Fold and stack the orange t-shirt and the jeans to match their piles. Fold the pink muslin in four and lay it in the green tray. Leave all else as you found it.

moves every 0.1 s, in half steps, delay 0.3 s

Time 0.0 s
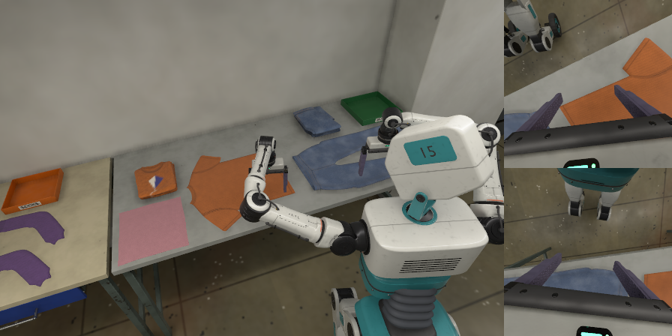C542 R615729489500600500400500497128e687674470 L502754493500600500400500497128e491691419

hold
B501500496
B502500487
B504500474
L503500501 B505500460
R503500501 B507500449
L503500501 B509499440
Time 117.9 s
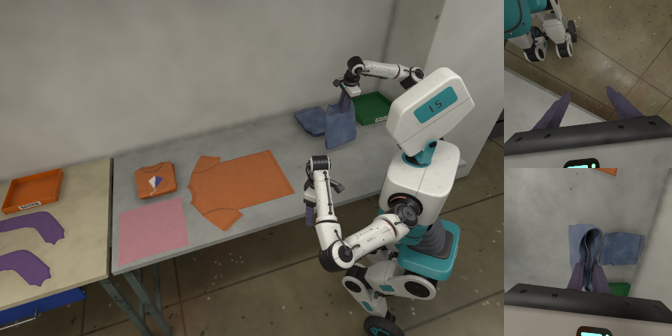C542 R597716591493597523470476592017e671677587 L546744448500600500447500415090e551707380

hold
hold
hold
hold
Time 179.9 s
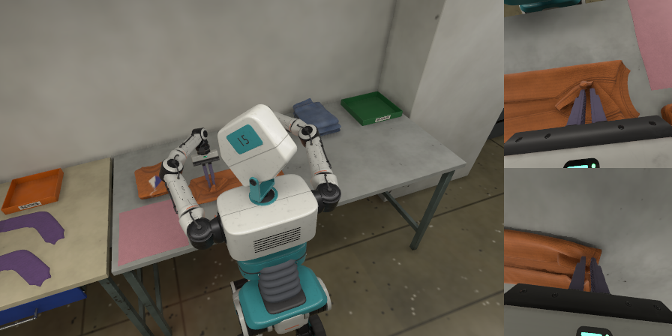C542 R508776566510595471595500532012e550708529 L432776524513590458405499469011e402705480

R510498473490500497500 L516494454e476480474
R506486481498500501500e518482498 L515484459504500501500
R506470487505500502500 L515472463510500503500
R507460489511500502500 L511464475511500502500
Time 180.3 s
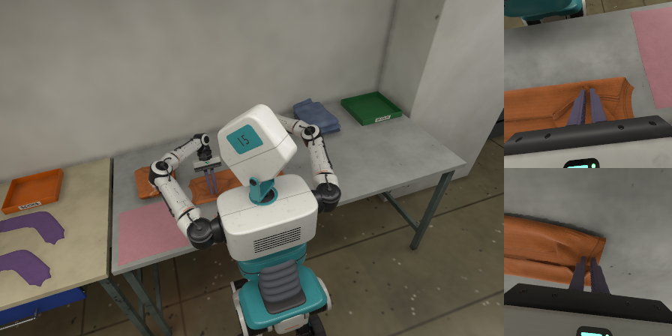C542 R510777559513592463595500532012e553708529 L436775513513590458405499469011e395701474

R507460489512500504500 L507464489512500504500
R509464489515500506500 L506466500512500504500
R514468485516500505500 L508470506512500504500
R514472480516500505500 L510474509514500504500
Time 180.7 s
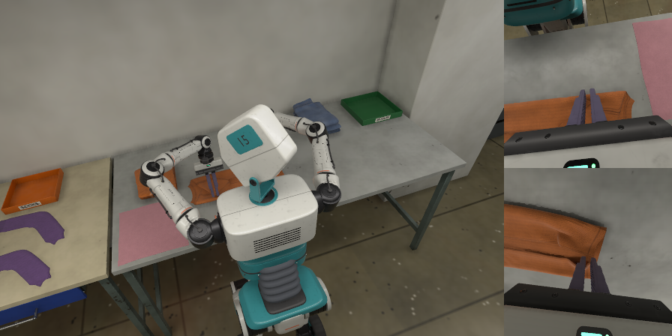C542 R512772556512594467595500532012e559702528 L438770507512592464405500469011e391696468

R517476477515500506500 L513476513514500504500
R521478474515500507500 L514478516512500504500
R520480472515502506500 L515480518512500504500
R517486475512500504500 L513484514510500503500
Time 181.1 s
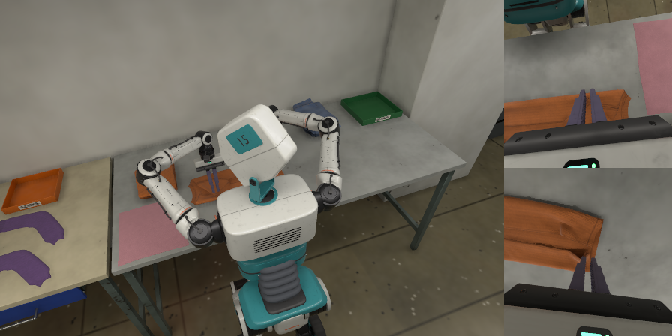C542 R514765553508597478595500532012e570695524 L440764508508596473405499469011e390691465

R510492480508500504500 L508490510507500502500
R505496490 L504496507504500501500
R501500497500500500500
R500500500
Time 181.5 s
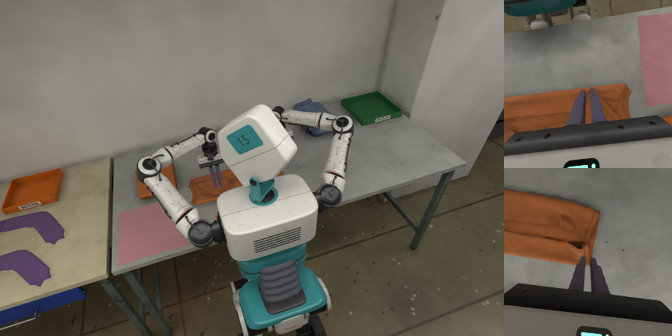C542 R518761547503599490595500532012e583691519 L443759511505598482405499468011e392688465

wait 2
R498500501 L497502499 B500500499
R496500501 B500500497
R496500501500498500500 L495500498500498500500 B500500495
R494500502 L494500496 B500500492
